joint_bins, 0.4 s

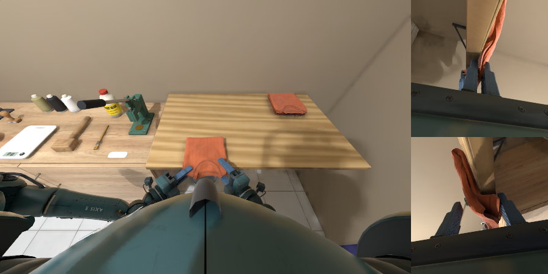R joints -29 13 -21 121 -145 11 -119, 369 -60 800, 84 51 -16, -19 0 -98, 62. L joints 48 50 -115 115 -83 -51 -138, 360 63 795, 71 -71 -6, 6 -1 100, 8. Torso joints 353. Base. Head 0 49. Camera 107 0 1278, 66 0 -75, 0 -100 0

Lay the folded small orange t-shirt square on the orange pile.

127 138 120 127 129 106 124 109 128 128 128 128 128 128 128 16 128 128 128 128 128 128
